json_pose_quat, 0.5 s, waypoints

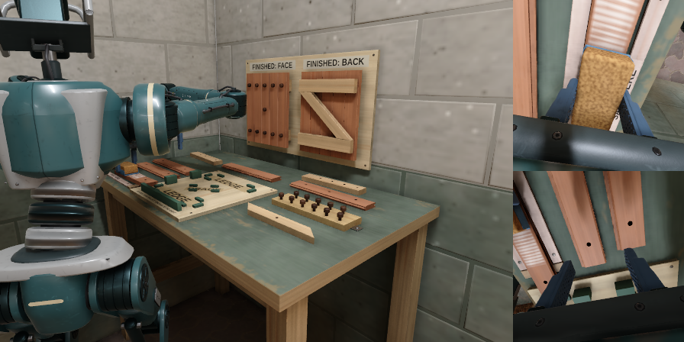R 475 -223 114, 0 0 -100, 49 -87 0, 66. L 493 -50 42, 0 0 -100, -50 87 0, 51. Base. Camera -855 -307 361, 95 -18 -26, -19 -98 -1
{"right": {"position": [0.475, -0.223, 0.114], "rotation": [0.002, -0.968, -0.252, -0.001], "gripper": 0.066}, "left": {"position": [0.493, -0.050, 0.042], "rotation": [0.001, -0.257, 0.966, 0.001], "gripper": 0.051}, "base": [0.000, 0.000, 0.000]}

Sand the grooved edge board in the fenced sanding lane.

{"right": {"position": [0.476, -0.223, 0.113], "rotation": [0.002, -0.968, -0.252, 0.000]}, "left": {"position": [0.501, -0.044, 0.035], "rotation": [0.002, -0.258, 0.966, 0.003], "gripper": 0.041}}
